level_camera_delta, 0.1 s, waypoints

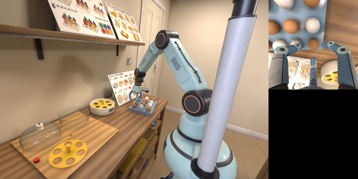R 45 453 974, -7 100 4, -78 -3 -62, 57, tips 0 -36 146, 31 18 147, -32 18 147. Base. Camera 540, 3 34 94, 100 -8 0

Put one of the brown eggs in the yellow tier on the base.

R497534499500500500487t500507500i495497500m507497500 B500501500
